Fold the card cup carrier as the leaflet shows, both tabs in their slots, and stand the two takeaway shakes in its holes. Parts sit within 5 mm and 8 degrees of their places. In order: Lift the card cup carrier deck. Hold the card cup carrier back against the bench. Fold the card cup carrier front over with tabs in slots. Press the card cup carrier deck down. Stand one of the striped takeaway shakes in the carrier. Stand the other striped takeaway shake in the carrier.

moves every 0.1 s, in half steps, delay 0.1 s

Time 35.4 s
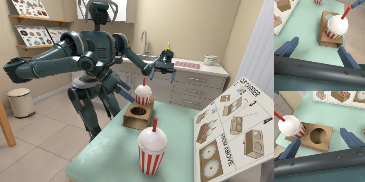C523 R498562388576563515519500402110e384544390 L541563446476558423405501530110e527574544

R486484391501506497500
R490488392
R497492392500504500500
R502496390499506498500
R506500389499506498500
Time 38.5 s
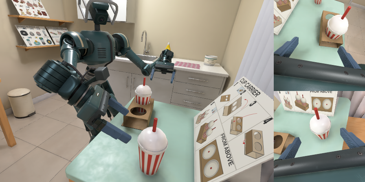C523 R498559332580560509511500401110e431552393 L541563446476558423405501530110e527574544

R467476496e492496496
R473490496
R500516500502500499500
R537542503
R563558505
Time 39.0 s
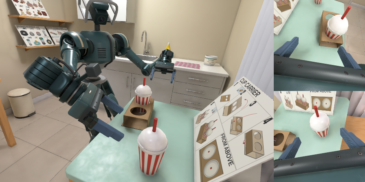C523 R495558331580560509511500401110e431552393 L541563446476558423405501530110e527574544

R574562508
R573556506
R571554506
R565550506
R552540504
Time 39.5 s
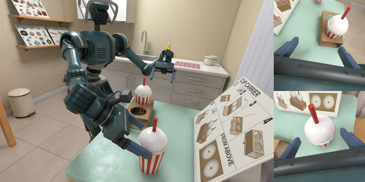C523 R514574334580560509511501401110e438551396 L541563446476558423405501530110e527574544

R540530502
R530522501
R520518504498500501460e507440496
R509510503498500501460e504466499
R503502501500500500460e498486501
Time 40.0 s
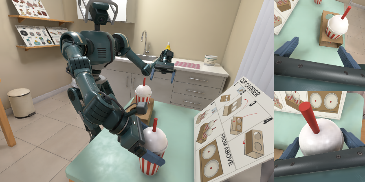C523 R523581335580560509511500401103e443537395 L541563446476558423405501530110e527574544

R500500500500500500460
R503500501500500500460
R502500499500500500490
R502500499500500500490
R500500500500500500490
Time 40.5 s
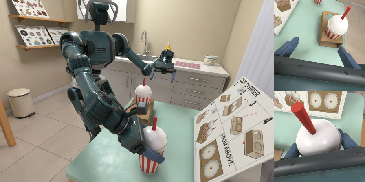C523 R523580335580560509511500401090e443536395 L541563446476558423405501530110e527575544

hold
hold
R499486498e501532510
R499472498e501546510
R498452507499498498500e501540510
R498434520499494498500
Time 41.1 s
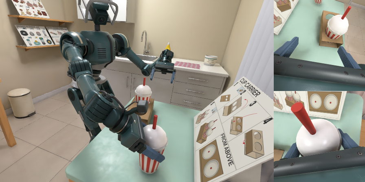C523 R523577335579560509511500401090e443544396 L541563446476559423405501530110e528575544

R496420535499490498500
R496420552500484500500
R494436571500476500500
R490458592502470499500
R487480603502466499500
